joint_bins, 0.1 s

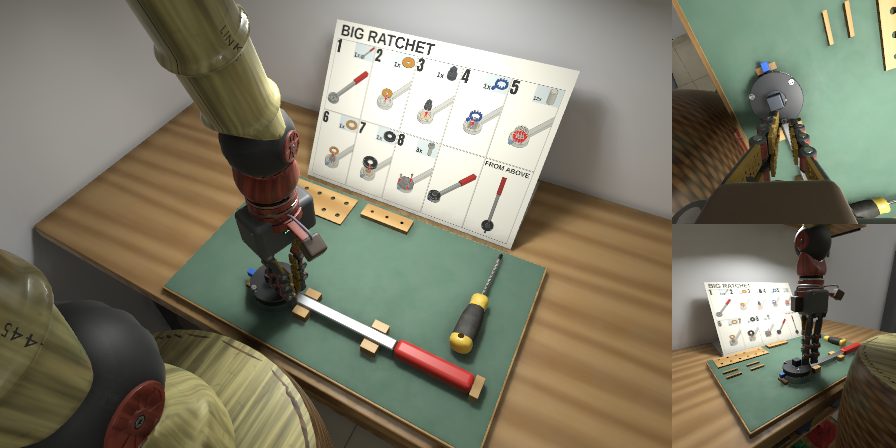R joints -7 -8 41 129 0 18 -63, 320 35 66, -1 0 -100, 94 -34 0, 14. Torso joints 258. Camera 18 -244 654, 56 35 -75, 47 -88 -6

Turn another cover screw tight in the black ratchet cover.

128 129 128 127 127 128 91 28 128
